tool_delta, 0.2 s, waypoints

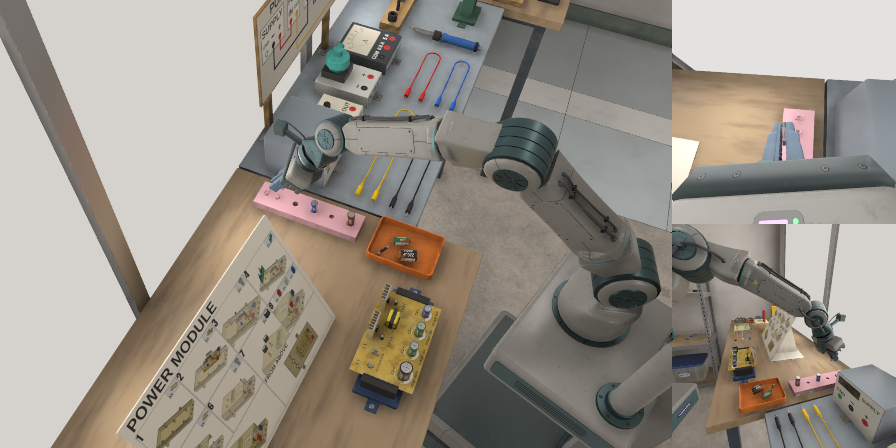R -81 1040 840, -56 82 12, 21 0 98, 5. Camera 1140, 4 82 58, 100 -5 0

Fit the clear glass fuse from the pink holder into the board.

R488459460512500483495
